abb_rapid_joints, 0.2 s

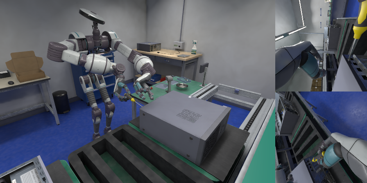R joints 116 41 -114 107 35 -80 -121, 841 -233 1033, 98 -2 -20, -17 -60 -78, 14, tips 21 40 153, 34 73 154, 8 75 154. L joints 97 -4 -65 35 -67 22 70, 1054 -261 1108, 83 -28 -48, 13 94 -32, 24, tips 21 -27 153, 22 -89 155, 9 -54 93. Torso joints 494. Base. Camera 1582 -840 1496, -66 63 -41, 69 72 -1
T_ROB_R: MoveAbsJ [115.6,41.1,-113.9,106.6,35.3,-79.9,-120.6], vmax, fine, tool0;
T_ROB_R: g_MoveTo 14.0;
T_ROB_R: Set_thumb [21.3,39.9,152.8];
T_ROB_R: Set_index [33.6,73.4,154.0];
T_ROB_R: Set_middle [8.3,75.2,153.9];
T_ROB_L: MoveAbsJ [96.5,-4.2,-65.1,35.2,-66.8,21.8,69.7], vmax, fine, tool0;
T_ROB_L: g_MoveTo 23.9;
T_ROB_L: Set_thumb [21.3,-27.3,153.3];
T_ROB_L: Set_index [22.0,-88.8,154.7];
T_ROB_L: Set_middle [8.7,-54.4,92.9];
Set_torso [493.8];
Set_base [0.0,0.0,0.0];

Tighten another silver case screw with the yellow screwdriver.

T_ROB_R: MoveAbsJ [115.6,41.1,-113.9,106.4,35.2,-79.8,-120.7], vmax, fine, tool0;
T_ROB_R: g_MoveTo 0.6;
T_ROB_R: Set_thumb [22.5,59.0,146.8];
T_ROB_R: Set_index [31.9,63.0,150.4];
T_ROB_R: Set_middle [8.5,67.2,151.0];
T_ROB_L: g_MoveTo 23.7;
T_ROB_L: Set_thumb [21.5,-27.6,153.4];
T_ROB_L: Set_index [21.8,-88.7,154.7];
T_ROB_L: Set_middle [8.6,-54.0,92.7];
Set_base [0.0,-0.2,0.0];
